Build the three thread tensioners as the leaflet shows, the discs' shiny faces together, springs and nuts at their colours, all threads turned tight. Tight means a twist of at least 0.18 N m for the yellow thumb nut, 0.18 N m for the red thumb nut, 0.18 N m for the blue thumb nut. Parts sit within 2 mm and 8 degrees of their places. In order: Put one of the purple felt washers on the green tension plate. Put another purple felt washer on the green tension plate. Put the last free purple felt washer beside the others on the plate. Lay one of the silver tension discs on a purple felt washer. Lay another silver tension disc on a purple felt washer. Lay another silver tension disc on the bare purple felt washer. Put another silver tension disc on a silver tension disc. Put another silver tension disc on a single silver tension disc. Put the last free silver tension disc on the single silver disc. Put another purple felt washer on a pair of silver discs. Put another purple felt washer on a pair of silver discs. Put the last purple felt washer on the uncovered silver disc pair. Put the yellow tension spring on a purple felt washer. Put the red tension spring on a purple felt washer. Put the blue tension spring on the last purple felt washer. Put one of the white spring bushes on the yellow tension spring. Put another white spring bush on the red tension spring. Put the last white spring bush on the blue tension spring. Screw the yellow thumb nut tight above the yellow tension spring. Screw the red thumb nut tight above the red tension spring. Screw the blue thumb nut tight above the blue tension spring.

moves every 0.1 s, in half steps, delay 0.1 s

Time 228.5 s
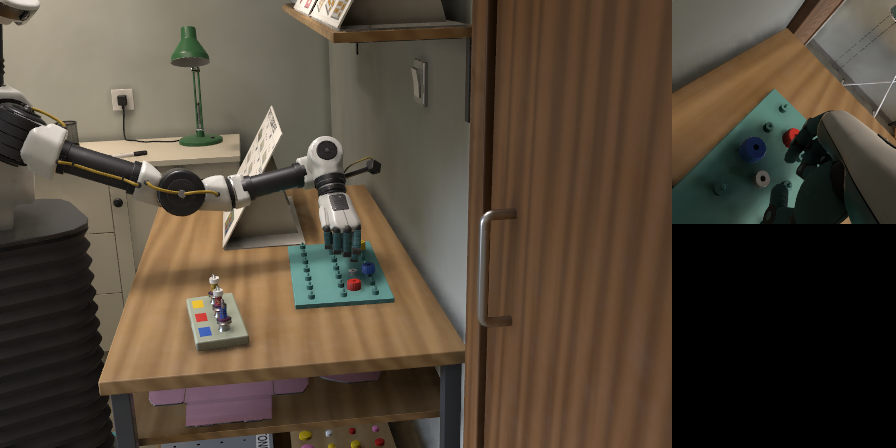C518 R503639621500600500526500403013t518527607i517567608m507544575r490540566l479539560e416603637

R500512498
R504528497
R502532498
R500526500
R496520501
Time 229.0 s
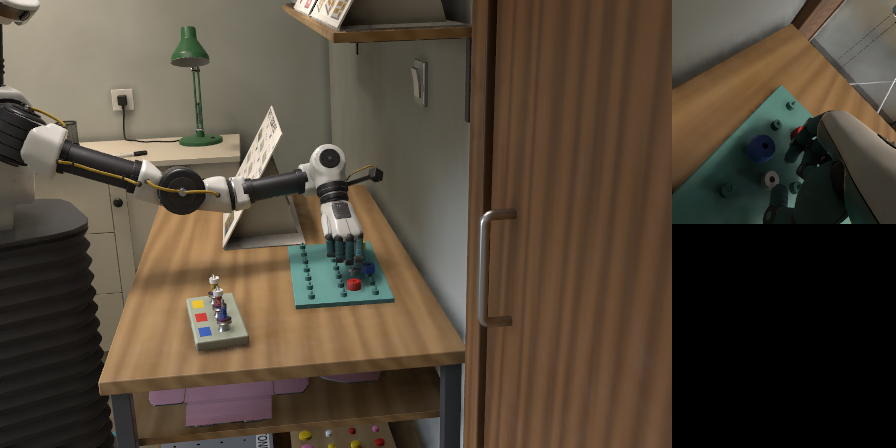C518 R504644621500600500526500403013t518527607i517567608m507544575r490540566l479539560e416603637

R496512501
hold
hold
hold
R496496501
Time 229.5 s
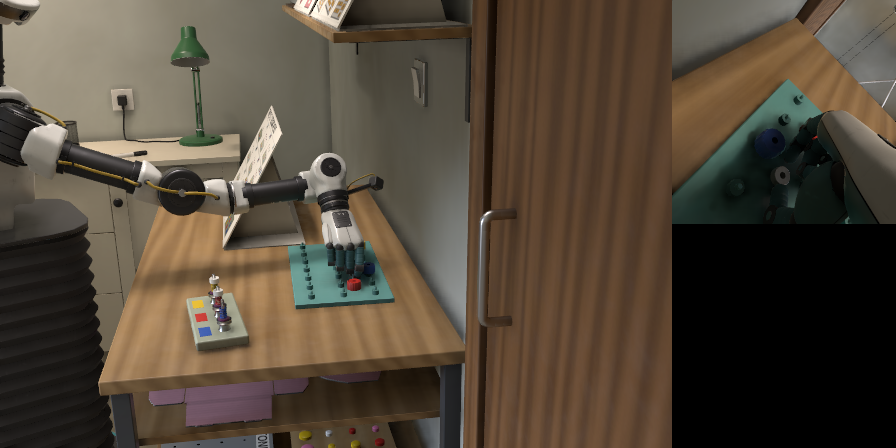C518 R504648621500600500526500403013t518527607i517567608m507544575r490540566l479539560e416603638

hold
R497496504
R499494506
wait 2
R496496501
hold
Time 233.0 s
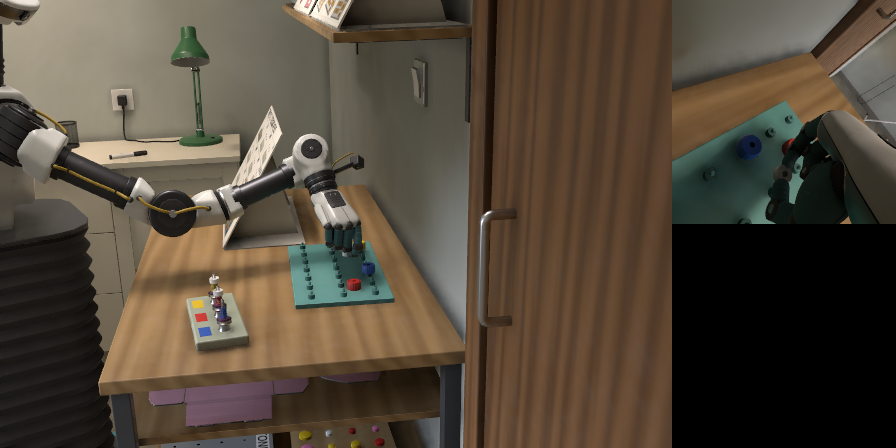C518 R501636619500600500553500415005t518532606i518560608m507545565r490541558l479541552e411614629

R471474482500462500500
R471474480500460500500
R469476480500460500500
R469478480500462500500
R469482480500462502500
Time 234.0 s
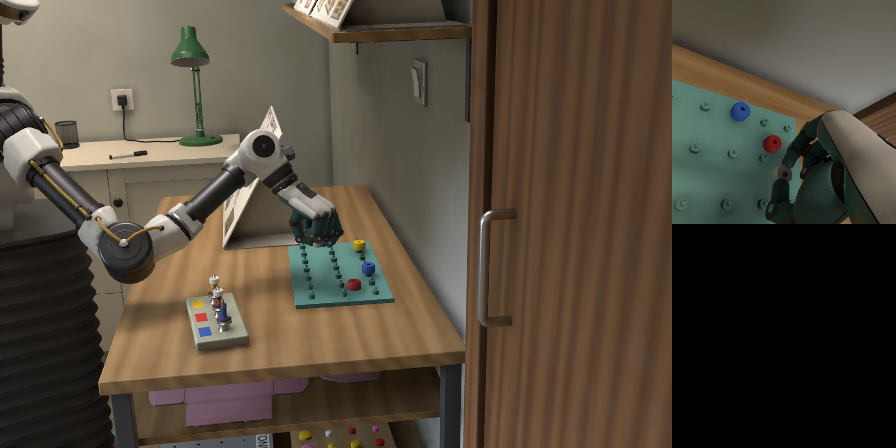C518 R487628609500600499596500472005t518532606i518560608m507545564r490543557l479541552e398619587

R490500497502486500500
R496498499500494500500
R498496500500498500500
hold
hold
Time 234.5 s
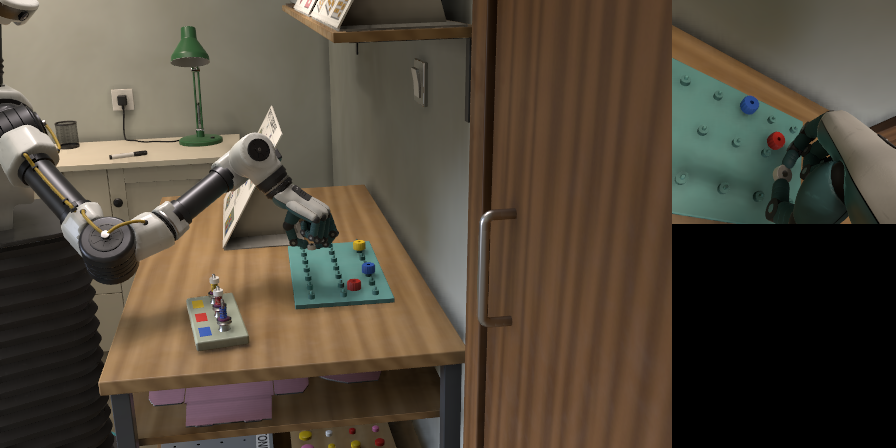C518 R485628608500600500599500484005t518532606i518560608m507545564r490543557l479541552e395613577

hold
hold
hold
R500498500
hold
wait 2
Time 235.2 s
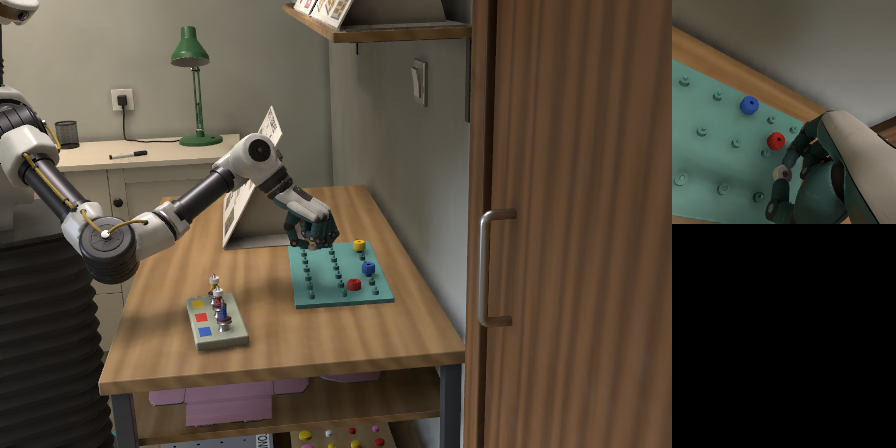C518 R485629608500600500599500484005t518532606i518560608m507545564r490543557l479541552e395613577

B500501496
B501504485
B503509470
B504514454
B505517442
Rt499502499i501495498 B506519434
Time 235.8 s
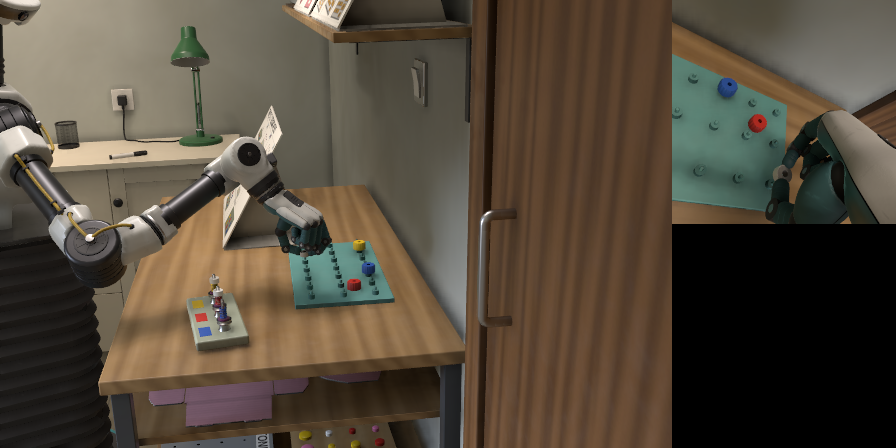C518 R480629596500600500597500476005t518532606i518560608m507545564r490543557l479541552e387614574

R498496501 B506520428
B506520429
B506519433
B505516442
B504513453
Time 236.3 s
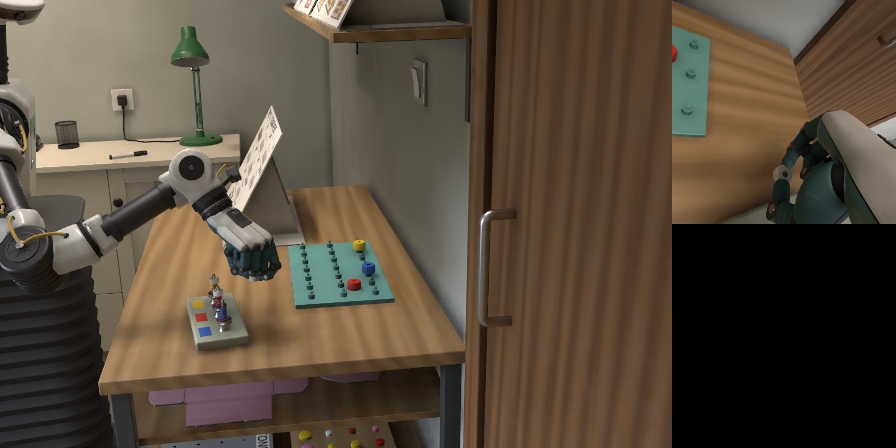C518 R458628567500600500588500453005t517532606i518560608m507545564r490543557l479541552e363614567

B503509468
B501505485
hold
hold
hold
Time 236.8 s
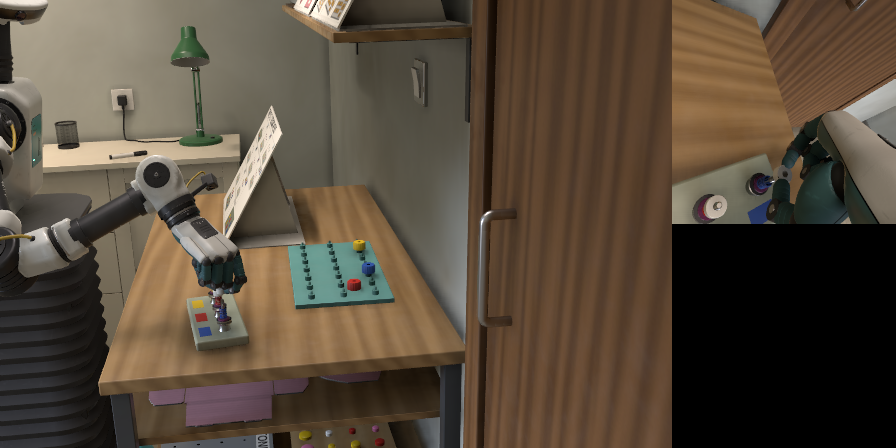C518 R447629556500600500583500444005t517532606i518560608m507545564r490543557l479541552e352613566

R499498503
R499500503
R498504501
R497502499
hold
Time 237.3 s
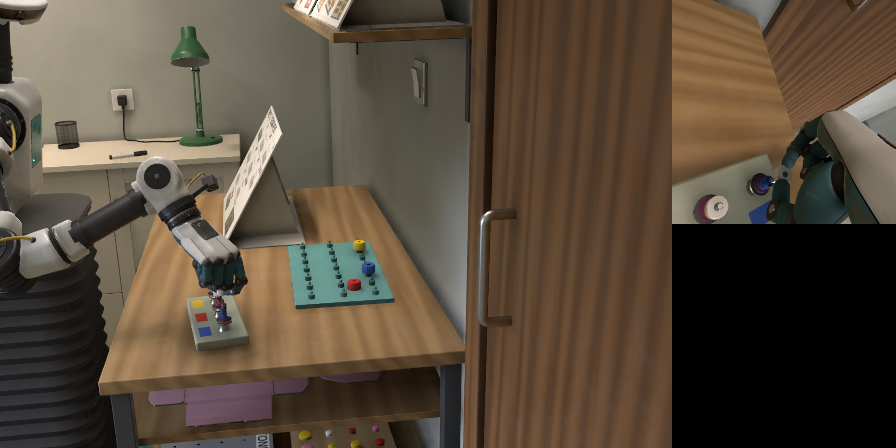C518 R447629556500600500583500444005t517532606i518560608m507545564r490543557l479541552e352614567

hold
hold
R498500501
R498506501
R498510501
R498510501
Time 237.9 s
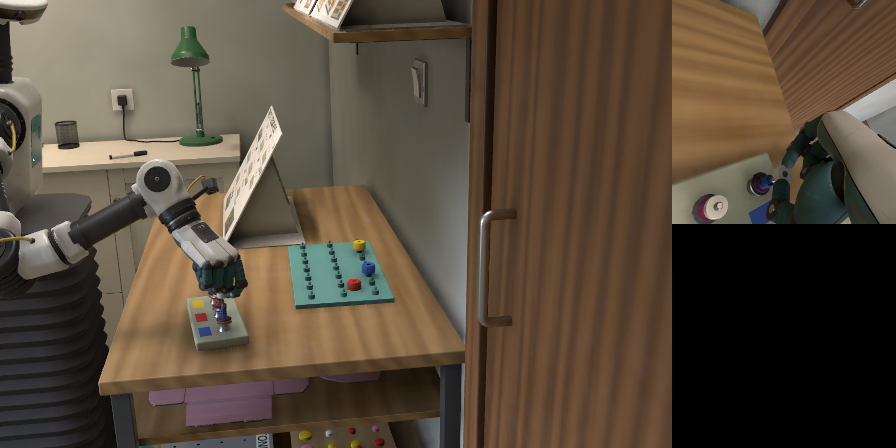C518 R447631556500600500583500444005t517532606i518560608m507545564r490543557l479541552e352614567

hold
hold
hold
R497504502
R497512502
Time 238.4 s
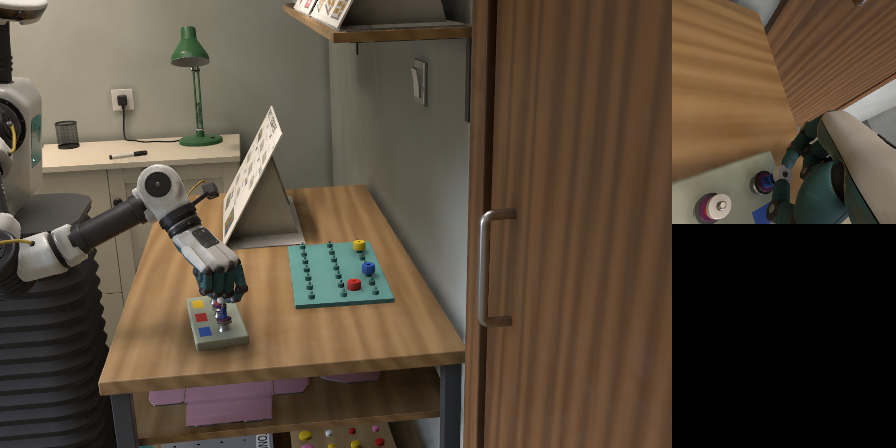C518 R447633556500600500583500444005t517532606i518560608m507545564r490543557l479541552e351615567

R498510501
R498506501
hold
hold
hold
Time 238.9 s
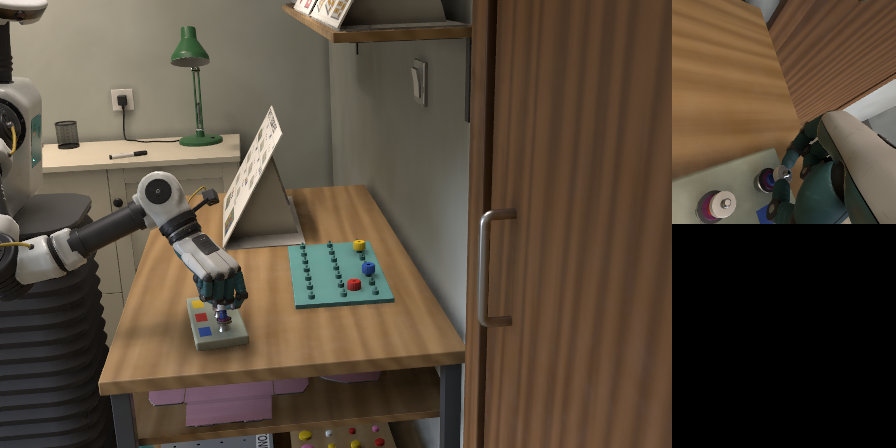C518 R447635556500600500583500444005t517532606i518560608m507545564r490543557l479541552e350616567

R499494503t500501499i501497498
Rt500500499i500499500
R498494501t500497501i500502500
R498492501t500495500i499504500
R498478501t500494500i499507499m500499502r500500502l500500502
R497464502t500497500m500499505r500498504l500499502
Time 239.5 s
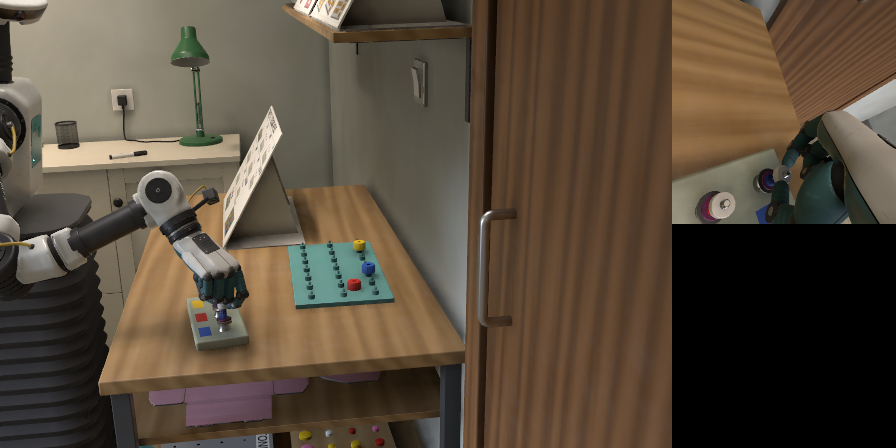C518 R447635556500600500583500444008t517530607i518562608m507545564r490543557l479541552e351616567

R497450502i500503500m500499507r500499504l500498505
R498446501t500501500m499500506r500498506l500499504
R499462503m499500505r500499505l500499504
Rr500499503
Rm500500502r500500502l501500502
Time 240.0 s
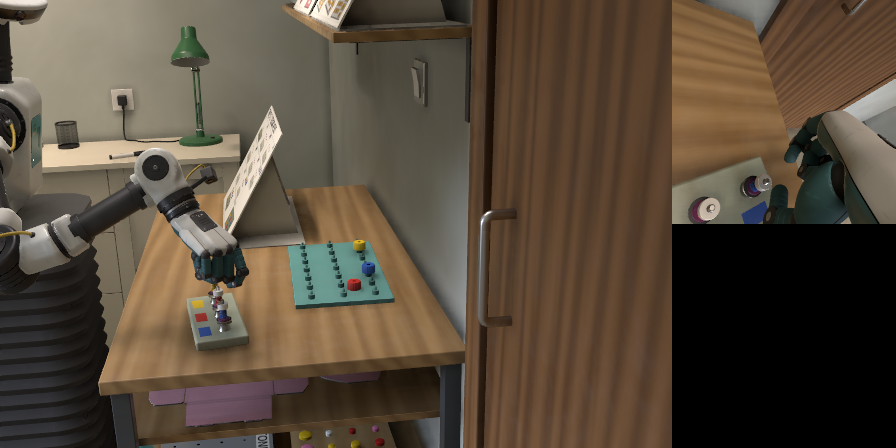C518 R447625556500600500583500444013t517527607i518567608m506544572r490540564l478539558e353612566

hold
hold
Rt500498504i499504506m500500505
Rt501487514i500516515m499502521
Rt500473517i502529516m499522542
Rt501468513i505531510m500555545
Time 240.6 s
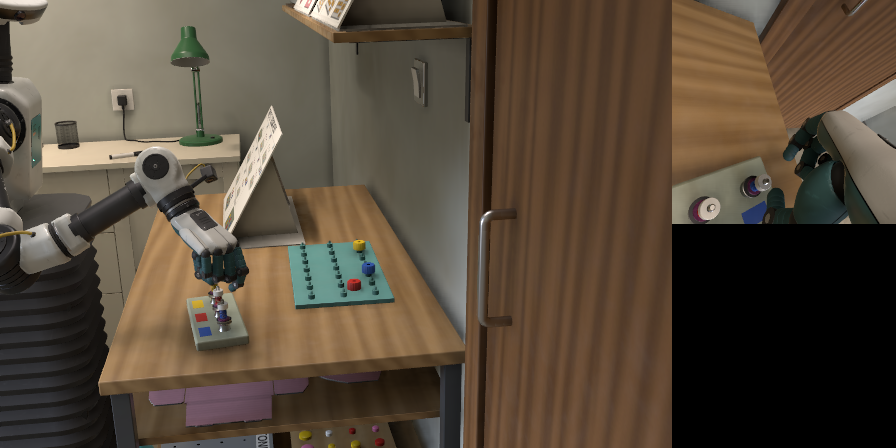C518 R447625556500600500583500444025t518520616i517577620m505543587r490540566l479539559e353612566

Rt498474504i505522502m501554530
Rt498486499i505507499m501541510
Rt497493498i503503499m501519500
hold
hold
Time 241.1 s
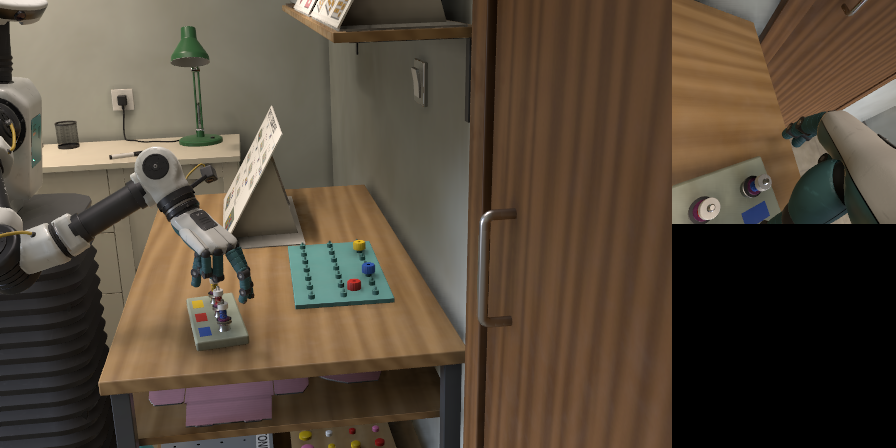C518 R447625556500600500583500444096t516489623i524604625m506604626r490540566l479539559e353612566

R507484507500492500500t500504501i500498501m500498500
R518476517500484500500t500517501i500484501m500488500
R540482534500474500500t500516501i500485501
R563494550500466500500t500513500i500489500m500489500
R578506564500464500500t500512500i500491500m500488500
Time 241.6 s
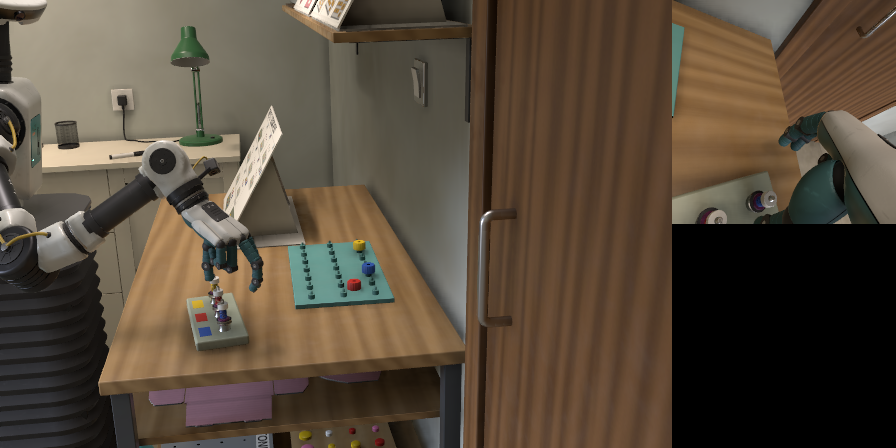C518 R453622560500600500590500457075t515503624i524591626m506595626r490540566l479539559e360614571

R583514568499466498500t500514500i500489500m500488500
R587520570499466498500t500514500i500489500m500488500
R586524569499468498500t500505500i500489500m500488500
R583528568499466498500t500502500i500495500m500495500
R577530562499466498500t500502500i500495500m500494500
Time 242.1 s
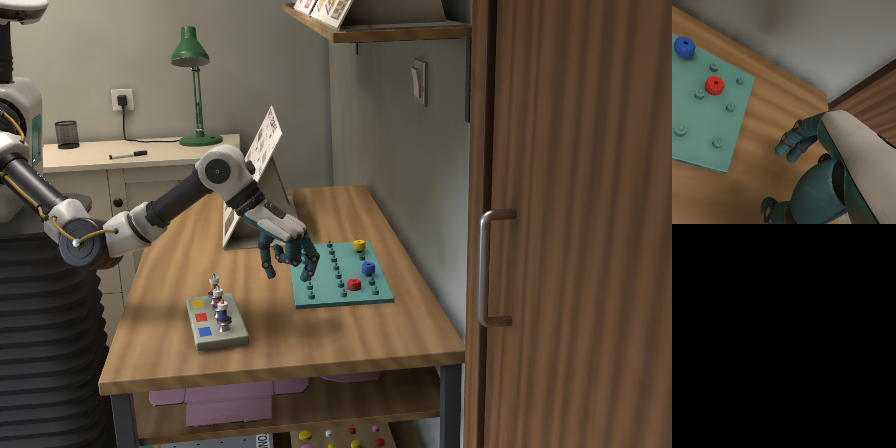C518 R476628578499600501599501487044t515518624i524576626m506578626r490540566l479539559e382616595

R560524550499472498500
R536516531499482498500i500496499m500497499r500500499
R516506514501492497500t500499500i500499500m500499500r500499500
R503500505501498497500t500501500r500499500
Rr500500501
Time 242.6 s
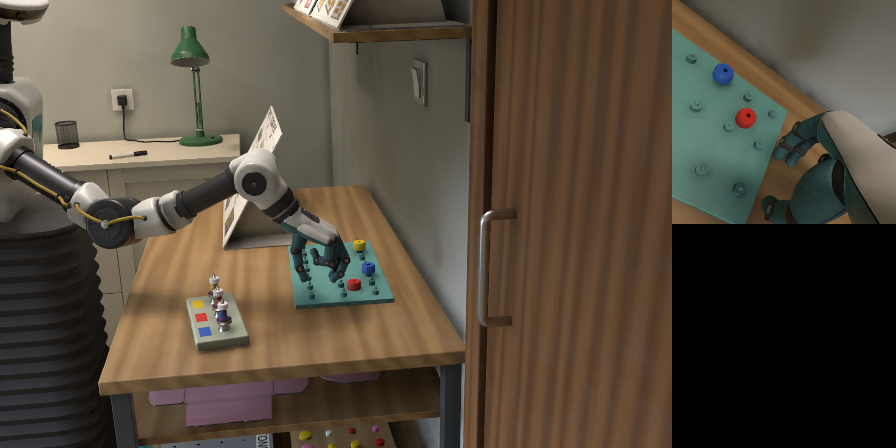C518 R488633588499600500600501505039t515519624i524572625m506574625r490540566l479539559e392609606

Rt500501500r500501500
hold
hold
R497496499
R496496498
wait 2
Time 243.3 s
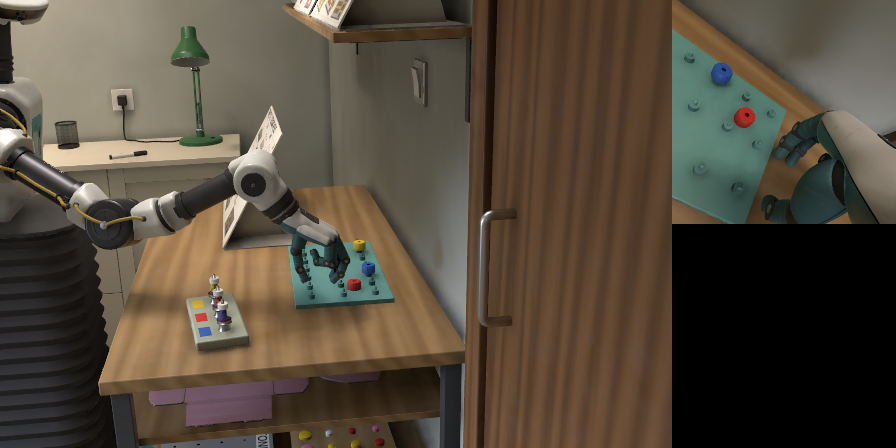C518 R488633587500600500600500505038t515520624i524573626m506574626r490540566l479539560e391610606

hold
B500499503
B499496514
B498492530
B497488545
B497485557
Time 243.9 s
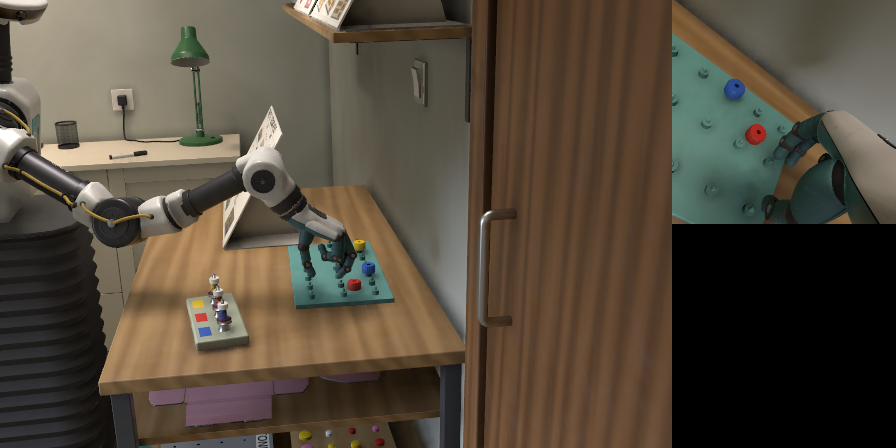C518 R493633596500600500599500511038t515520624i524573626m506574626r490540566l479539560e394610608

B497482567
B497481572
B496480572
B496481569
B497484561
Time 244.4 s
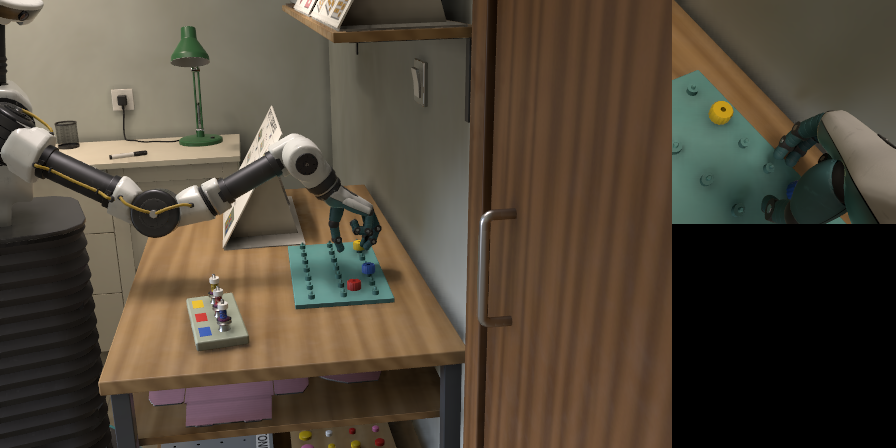C518 R506633634500600500594500535038t515520624i524573626m506574626r490540566l479539560e407610621

B498487549
B498491535
B499495520
hold
hold
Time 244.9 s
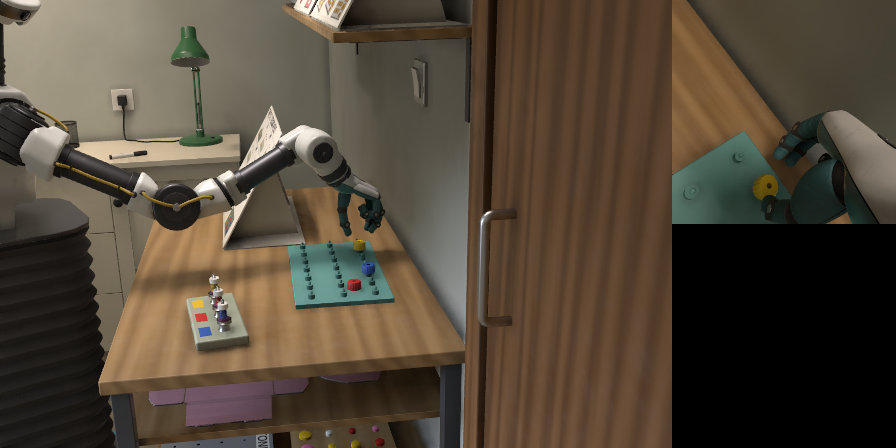C518 R510633657500600500588500548038t515520624i524573626m506574626r490540566l479539560e414610632

hold
R498498496 B500500500
R497502490
R495506489
R495502493500502500500
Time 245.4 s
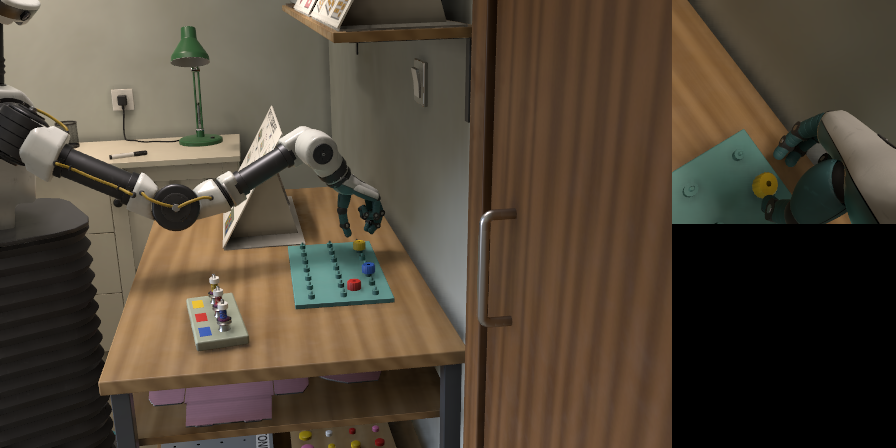C518 R509634655500600500588500548038t515520624i524573626m506574626r490540566l479539560e414610631

hold
hold
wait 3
R496496502
R496496504
hold
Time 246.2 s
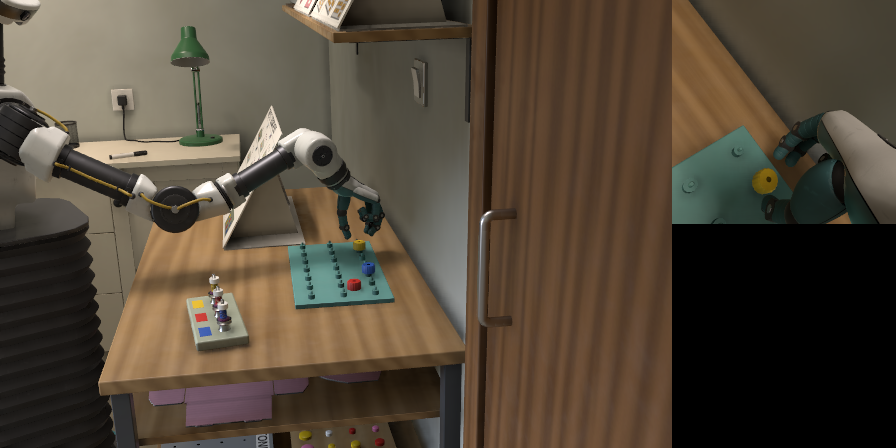C518 R509635655500600500588500547038t515520624i524573626m506574626r490540566l479539560e414611631

hold
R498498500
R498512500
R496526500
R496530500
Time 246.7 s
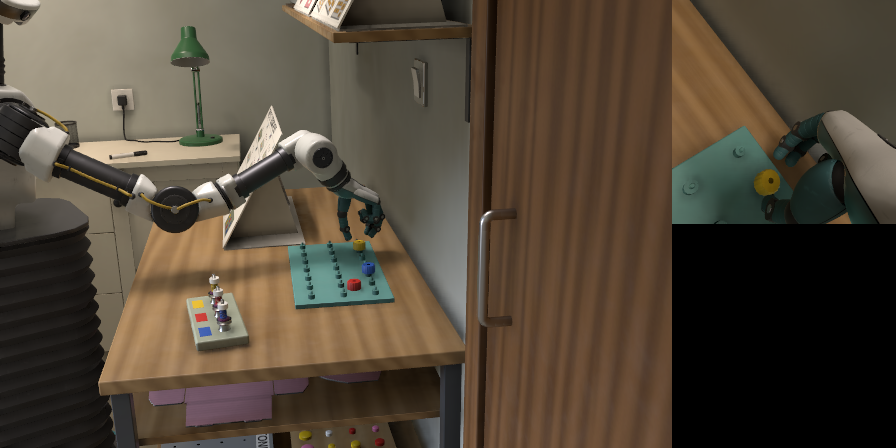C518 R509637655500600500588500547038t515520624i524573626m506574626r490540566l479539560e414611631

R496520500
R496510500
hold
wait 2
Rt500505500i500494500m500494500
hold
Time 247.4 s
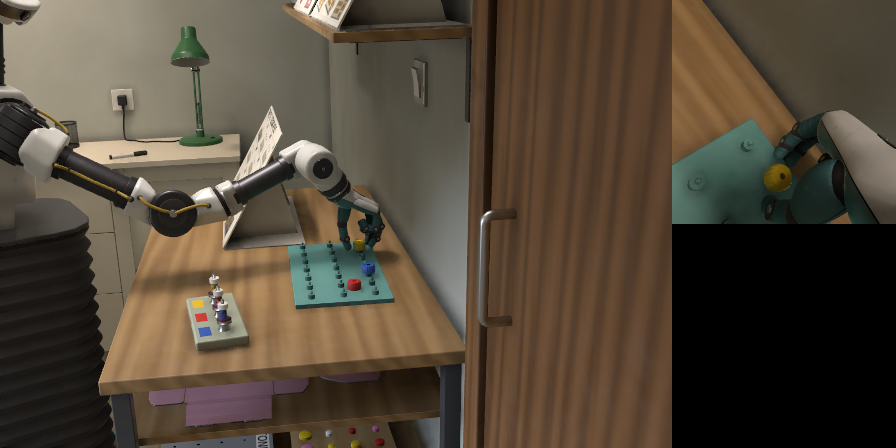C518 R509641655500600500588500547038t515520624i524573626m506574626r490540566l479539560e412613630

Rt500505500i500494500m500494500
Rt500504500i500494500m500494500
Rt500504500i500494500m500494500
Rt500504500i500494500m500494500
Rt500501499i500498499m500498499
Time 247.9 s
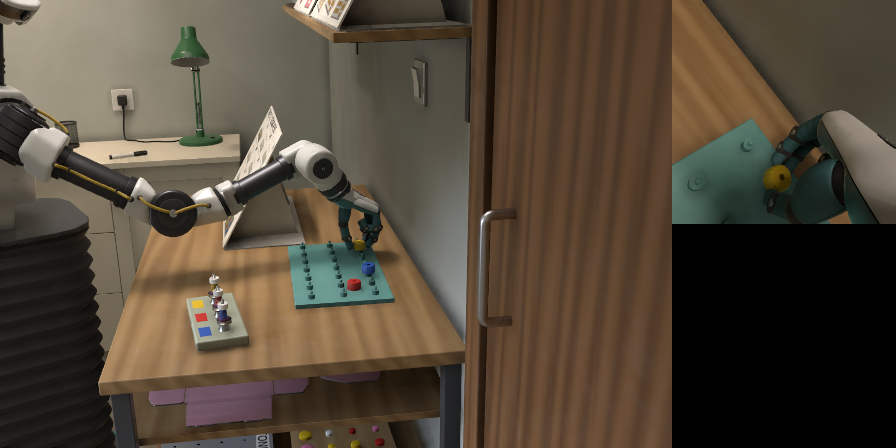C518 R509641655500600500588500547023t515526625i524564626m506565626r490540566l479539560e412613631

Rt500506498i499496498m500497498r500500499l500500499
Rt501511497i499495498m500495497r500500497l500500497
Rt501512497i499494498
R496490498r500500497
R496484498m500494498r500500497l501501498
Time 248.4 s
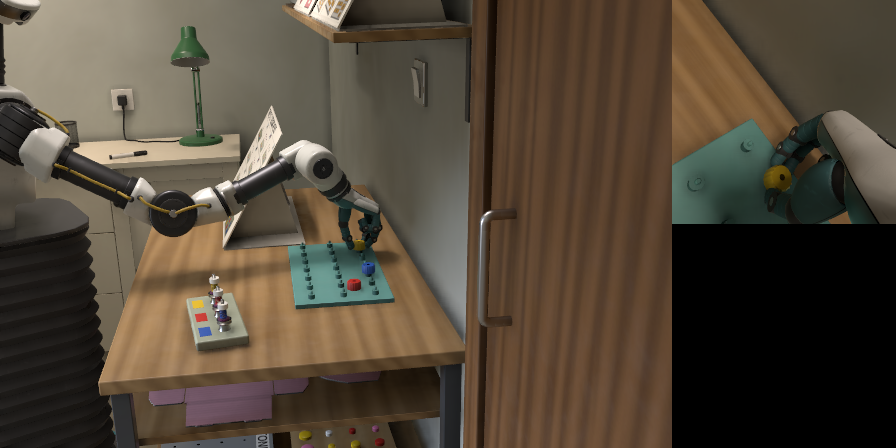C518 R509641655500600500588500547021t515528624i524563625m506564625r490540564l479539557e412613630

R494474501500496500500l501501498
R486466500500490500500t501510498r500500497l501501498
R470458498500482500500r500500497l500500498
R447452496500474500500
R427450495500468500500r500501497l500500498
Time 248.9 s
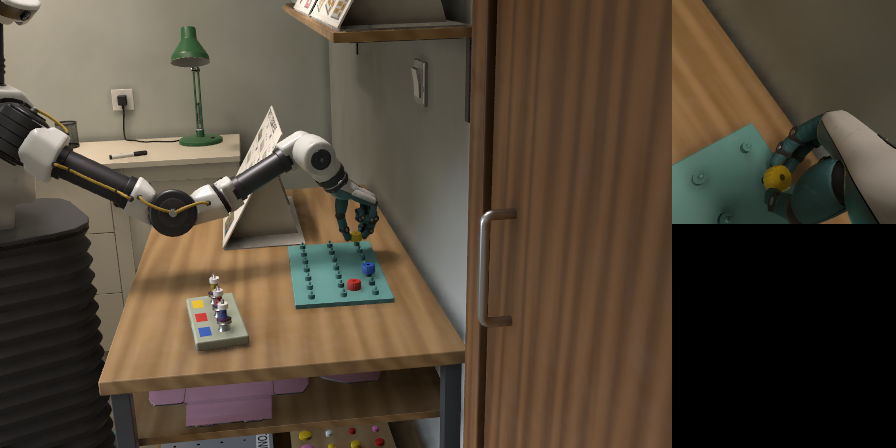C518 R507635655500600500585500553021t515528624i524563625m507564625r490540560l479540554e413613628

R413454494500466500500
R405460493500464500500
R401466494500464502500t502511497r499501499l500501499
R401476494500466504500
R403484495500466502500
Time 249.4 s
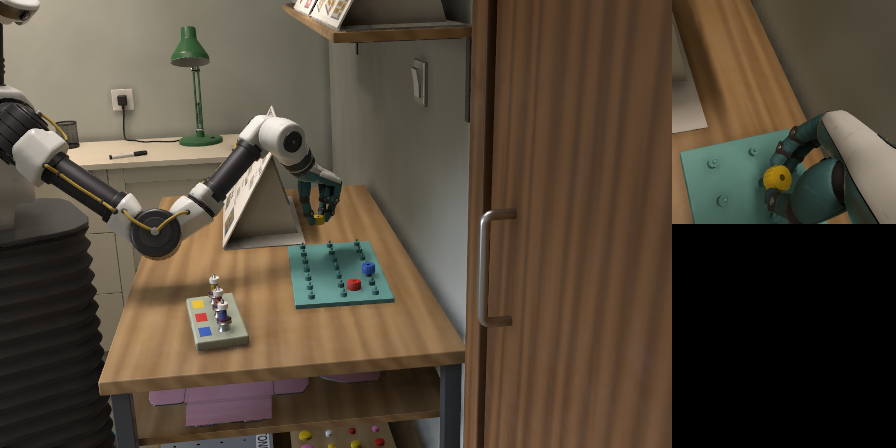C518 R485625653501600500565499576021t515528624i524563625m507564625r490541557l479540552e407619611

R419494496500468502500r500501499l500501499
R445502496500476504500
R470504500502486504500
R486502502502494502500
hold
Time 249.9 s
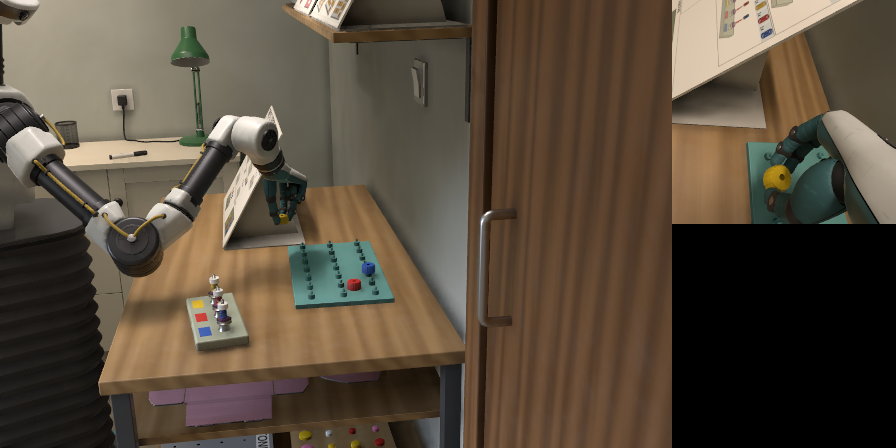C518 R467624652500600500545500589021t516528624i524563625m507564625r490543556l478542551e402618594

hold
hold
B500501493
B501504480
B502508465
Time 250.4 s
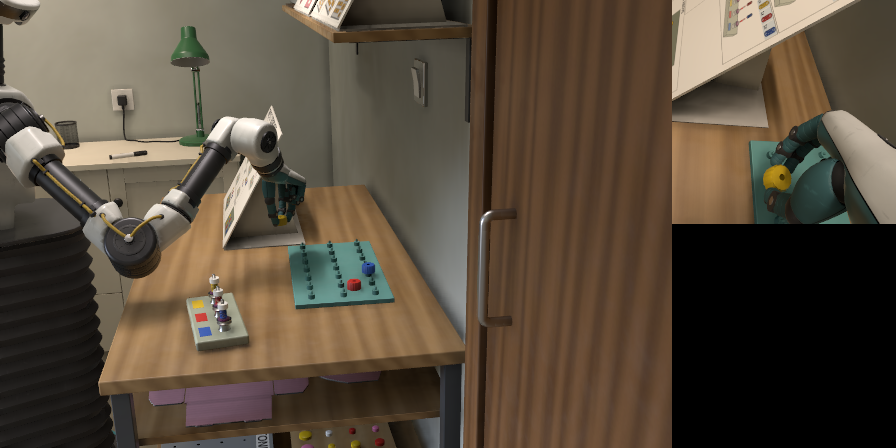C518 R467624650500600500546500589021t516528624i524563625m507564625r490543556l478542551e401618593

B502510453
B503512442
B503514433
R498496501 B504516427
B504516426
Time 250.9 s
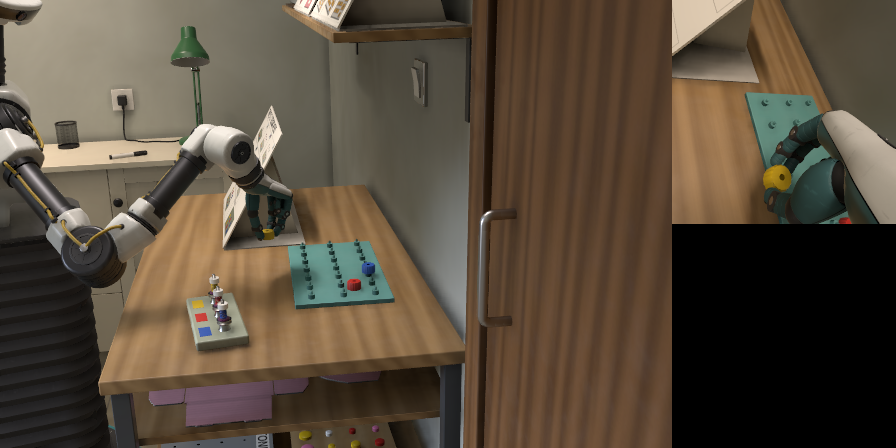C518 R460624624500600500563500577021t516528624i524563625m507564625r490543556l478542551e386618583

B504516426
B504515429
B503513436
B503512444
B502509457
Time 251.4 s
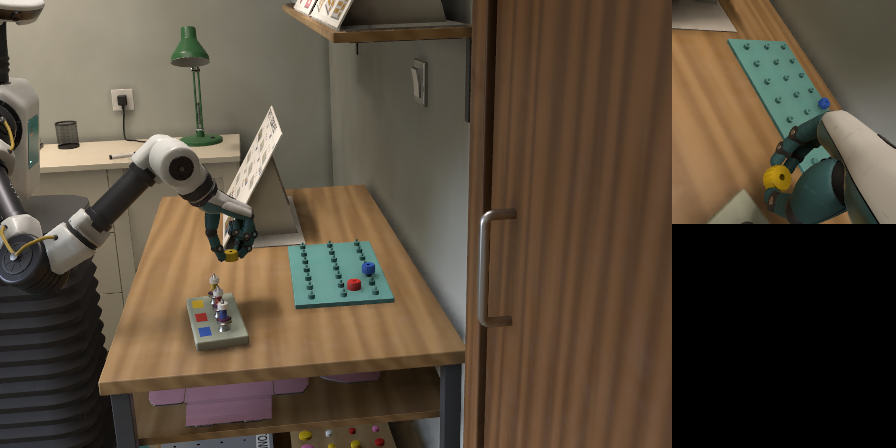C518 R445624595500600500581500559021t516528624i524563625m507564625r490543556l478542551e362618573

B501506471
B501503485
hold
hold
hold
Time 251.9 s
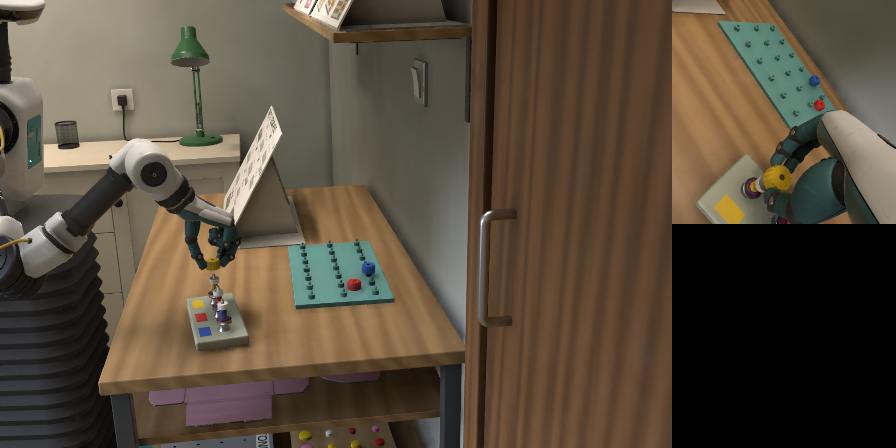C518 R439624587500600500585500553021t516528624i524563625m507564625r490543556l478542551e353618571

hold
R497496502
R497502502
R496506501
hold
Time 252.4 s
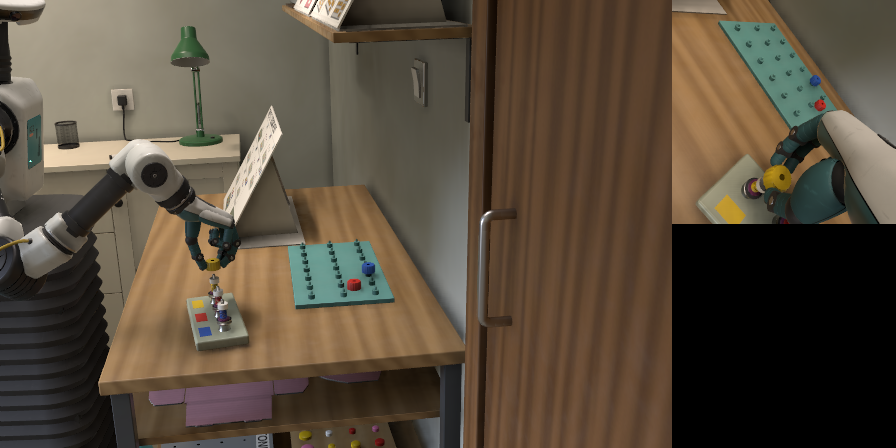C518 R439625587500600500585500553021t516528624i524563625m507564625r490543556l478542551e353618571

hold
hold
R500500503
R501506504
R500510503
R498510501
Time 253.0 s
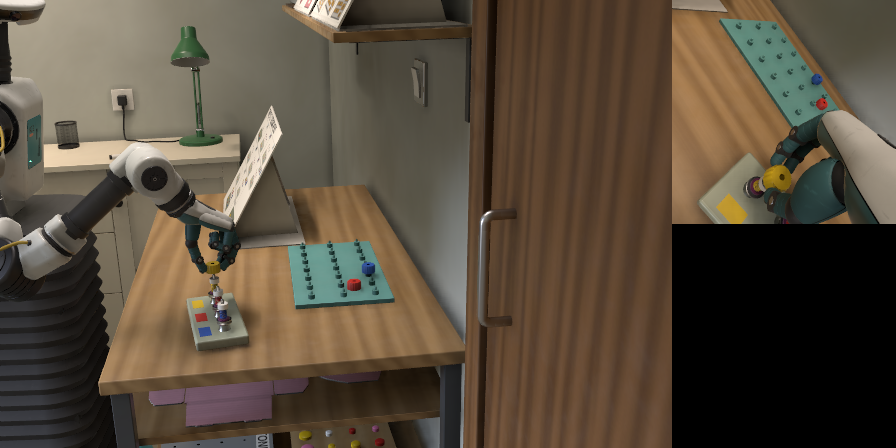C518 R439626587500600500585500553021t516528624i524563625m507564625r490543556l478542551e352619571

hold
hold
hold
R500496503500526500500
R500496503500552500500
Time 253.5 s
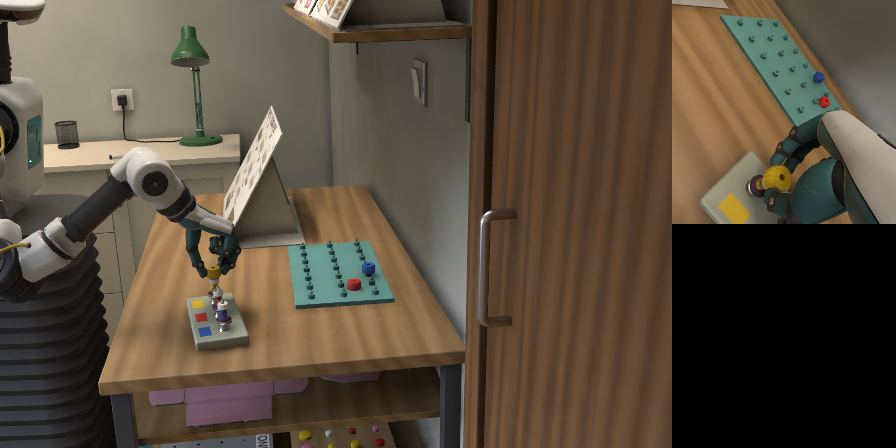C518 R439628587500600500585500553021t516528624i524563625m507564625r490543556l478542551e351620571

R498496504500562500500
R498496504500564500500
R500496503497564500500
R500496503497560500500
R498496504500540500500
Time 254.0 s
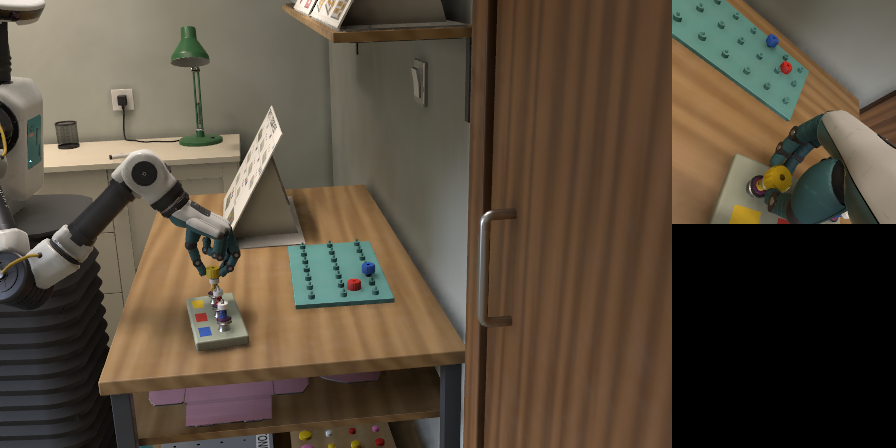C518 R439628587500600500600500503021t515527624i524562625m507564625r490543556l478542551e353629582

hold
hold
Rt502509498i499497499m499496498
R496494498t501503500i500499500m500499500
R481492482t500499500i500501500m500501500
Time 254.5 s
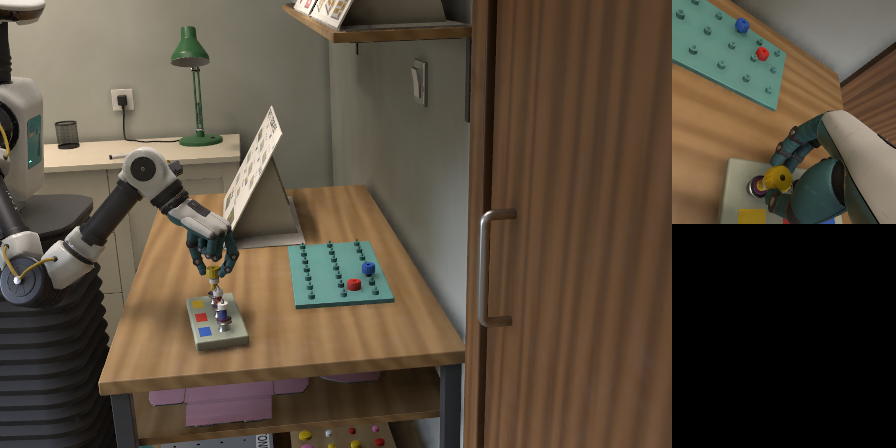C518 R439628587500600501599500486021t514528624i524562625m506564625r490543556l478542551e355632588

R464492467t500496500i500503500m501503500
R451494467t499495500i499501499m500504500
R448496485t499497500
R458496518i498488498m500502500
R473496544i499489498
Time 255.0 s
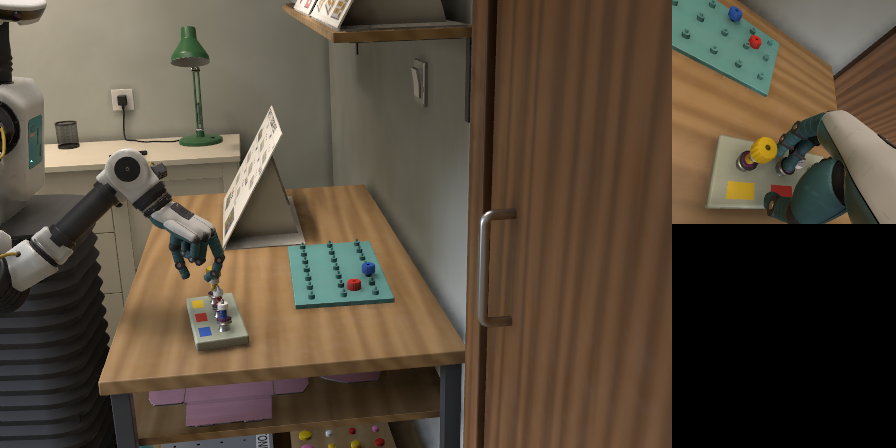C518 R432627581500600500599500485033t514524624i524575626m507568626r490543556l478542551e342624570

R492498552i500497499m500501500
R506498549i501502500r500499501l500499501
R516500546t501500500i501504501r500498503
R528502542m501507502
R536502520m501509502l500500501
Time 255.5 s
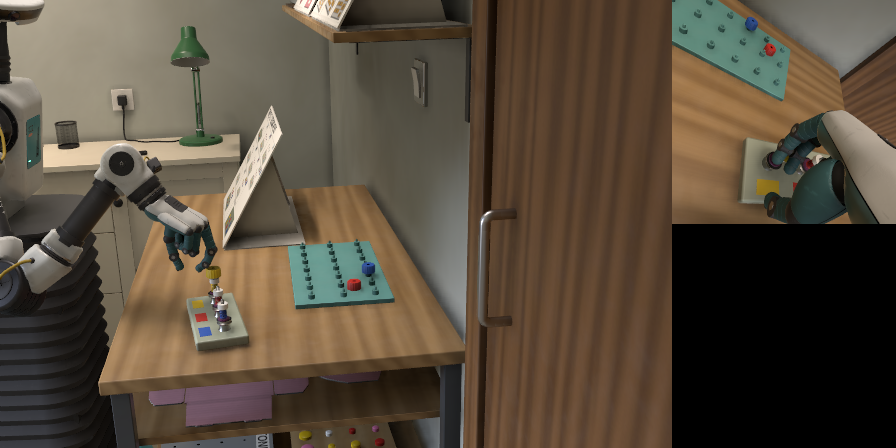C518 R429627591501600500599499485026t514524624i524567625m506563623r490541557l478541552e348634586

R538502496m501510502r500501501l501500501
R527498476l501500501
R512496467l501500501
R499496463
R490496462m499498500
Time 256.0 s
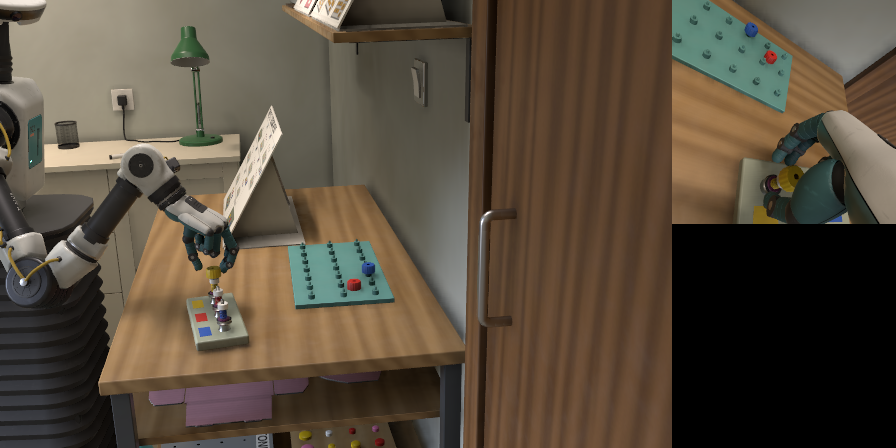C518 R438627590500600501599500486033t515524624i524569625m507575626r490542559l479541553e355633591

R486496466m499496500
R481496469i498497499m499496500
R467498478i497493498
R457498493i498490498
R459496519i499489498
